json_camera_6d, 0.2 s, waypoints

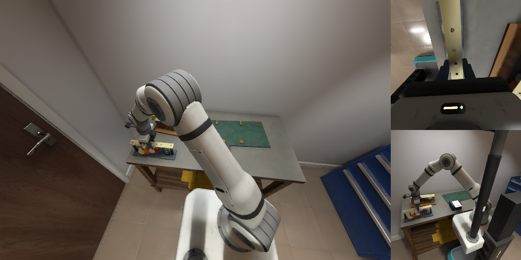R -257 80 762, 0 63 77, 11 -77 63, 32. Base. Head 8 51. Camera 746, 0 -63 -77
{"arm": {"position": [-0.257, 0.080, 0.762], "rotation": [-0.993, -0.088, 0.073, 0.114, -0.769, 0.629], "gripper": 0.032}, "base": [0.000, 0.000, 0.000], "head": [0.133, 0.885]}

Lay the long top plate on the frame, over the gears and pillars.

{"arm": {"position": [-0.259, 0.085, 0.759], "rotation": [-0.993, -0.088, 0.073, 0.114, -0.769, 0.629], "gripper": 0.000}, "base": [0.000, 0.000, 0.000], "head": [0.131, 0.885]}
